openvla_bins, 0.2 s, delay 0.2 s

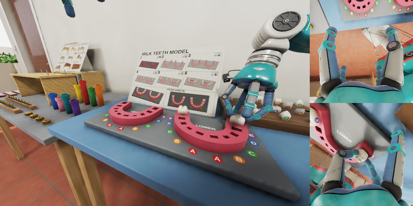R 217 30 268, -34 94 9, 79 33 -51, 22, tips 0 -17 123, 85 0 117, 0 18 122, -79 0 120. L -158 -167 145, 0 94 33, 97 -7 21, 126, tips 0 73 123, 73 0 123, 0 -73 123, -73 0 123. Base. Head -13 19. Camera 981, 0 -94 -33

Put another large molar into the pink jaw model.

128 127 128 128 128 128 48 128 123 129 128 128 128 128 134 130 128 128 128 128 128 128 128 128 128 255 128 128 128 128 128 128 128 128 128 128 128 128 128 128 128 128 128
